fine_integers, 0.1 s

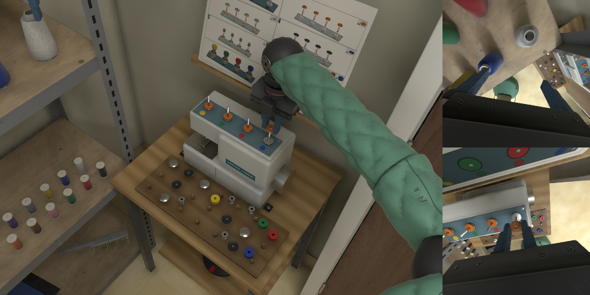R 831 -558 979, 0 0 -100, -66 -75 0, 22. L 902 -9 1260, 0 0 -100, 0 -100 0, 110. Camera 178 -373 1715, 63 -6 -78, -7 -100 2
83126,-55753,97929,-29363,11133,-47,2182,90153,-932,126007,-31400,-5,6,11000

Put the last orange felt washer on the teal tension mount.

83169,-55805,97612,-29358,11144,-45,1682,90156,-939,126009,-31409,-4,-11,11000
